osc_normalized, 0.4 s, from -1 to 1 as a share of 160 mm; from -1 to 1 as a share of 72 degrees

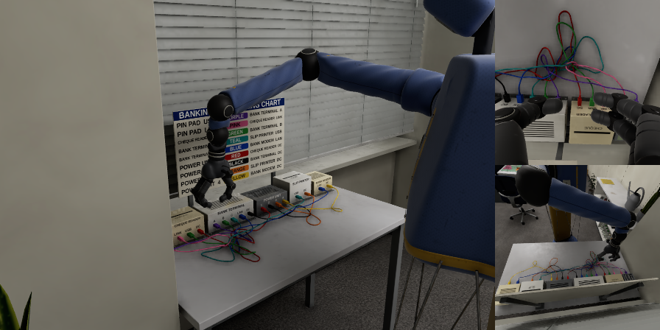R 835 -43 173, 11 -1 -99, 40 92 3, 45, tips 0 -35 159, 15 33 160, -15 33 160. Camera 117 1081 721, 44 -85 -29, -89 -45 -2

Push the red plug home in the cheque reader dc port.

[-0.065, 0.007, 0.158, -0.014, -0.002, 0.000, 0.40, 0.000, 0.000, 0.000, 0.000, 0.000, 0.000, 0.000, 0.000, 0.000]
